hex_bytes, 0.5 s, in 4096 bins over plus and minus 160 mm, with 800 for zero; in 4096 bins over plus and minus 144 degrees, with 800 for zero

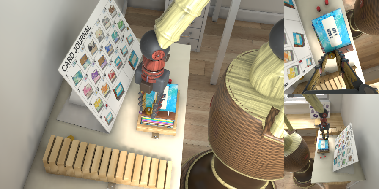R 67 975 755, 0 100 1, 90 0 -44, 32. Camera 1876, 3 77 64, 100 -5 0

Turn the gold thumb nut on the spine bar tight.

7F380E8068028034D2FFF
